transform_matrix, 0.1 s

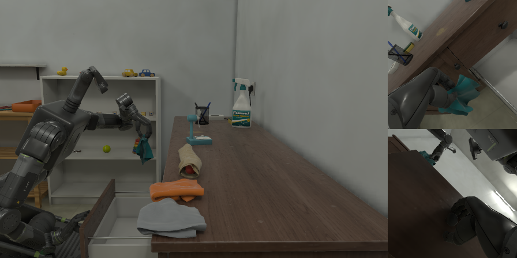R 299 -135 420, 99 -3 -13, 13 18 98, 55, tips 15 15 124, 20 89 125, 4 80 125, -13 79 122, -27 82 109. L 487 197 747, 0 0 -100, -99 14 0, 0, tips 15 -42 122, 21 -56 125, 4 -56 125, -13 -52 121, -28 -53 110. Base. Camera 662 -1463 1108, 6 98 -18, 100 -6 1
right matrix: 0.005 0.130 0.991 0.299 0.984 0.175 -0.028 -0.135 -0.178 0.976 -0.127 0.420; gripper: 0.055; thumb: 0.015 0.015 0.124; index: 0.020 0.089 0.125; middle: 0.004 0.080 0.125; ring: -0.013 0.079 0.122; little: -0.027 0.082 0.109
left matrix: -0.136 -0.991 0.000 0.487 -0.991 0.136 0.000 0.197 0.000 0.000 -1.000 0.747; gripper: 0.000; thumb: 0.015 -0.042 0.122; index: 0.021 -0.056 0.125; middle: 0.004 -0.056 0.125; ring: -0.013 -0.052 0.121; little: -0.028 -0.053 0.110
base: 0.000 0.000 0.000

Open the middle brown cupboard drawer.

right matrix: 0.009 0.138 0.990 0.303 0.984 0.173 -0.033 -0.135 -0.176 0.975 -0.134 0.420; gripper: 0.052; thumb: 0.014 0.014 0.124; index: 0.022 0.083 0.125; middle: 0.004 0.079 0.125; ring: -0.013 0.080 0.122
left thumb: 0.017 -0.056 0.116; index: 0.020 -0.047 0.121; middle: 0.004 -0.052 0.123
